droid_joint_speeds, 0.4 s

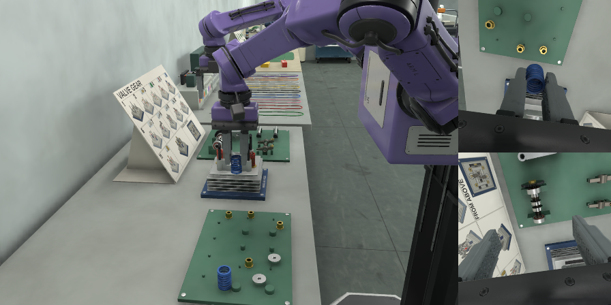R joints 130 40 48 87 -31 -95 -26, 555 -254 189, 0 0 -100, -100 3 0, 94. L joints 139 37 43 113 -35 -80 -16, 456 170 154, 0 1 -100, 100 -3 0, 24. Torso joints 699. Base. Camera 379 941 496, 11 -91 -39, -99 -11 -3

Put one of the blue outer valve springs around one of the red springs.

[0.00, 0.00, 0.00, 0.00, 0.00, 0.00, 0.00, 0.00, -0.02, -0.57, 0.33, -0.24, 0.35, -0.02, 0.30, 0.78, 0.001, 0.000, 0.000, 0.000]
